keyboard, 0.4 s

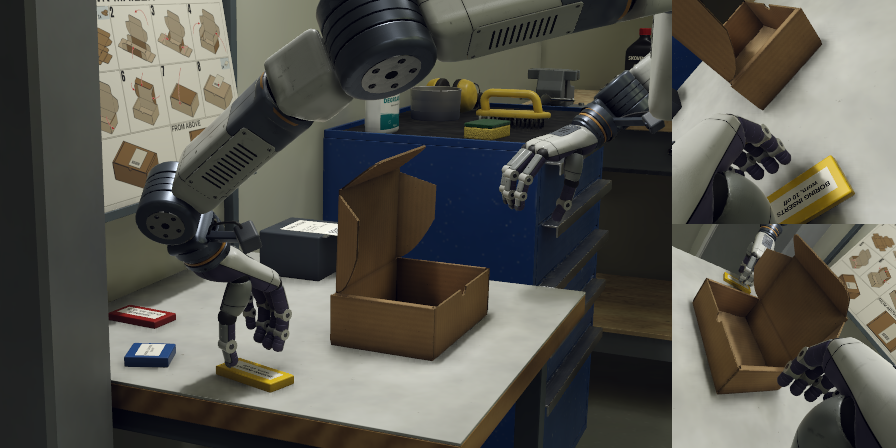R 307 331 1625, -29 95 -12, -86 -31 -40, 61, tips 15 9 125, 21 85 126, 4 84 125, -12 85 122, -27 87 110. L -96 435 1271, 2 100 2, -66 3 -75, 56, tips 15 -11 125, 21 -83 126, 4 -82 125, -12 -83 122, -28 -85 109. Base. Camera 477, 0 22 98, 100 -1 0

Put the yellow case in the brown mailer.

L> f24 e1 x1
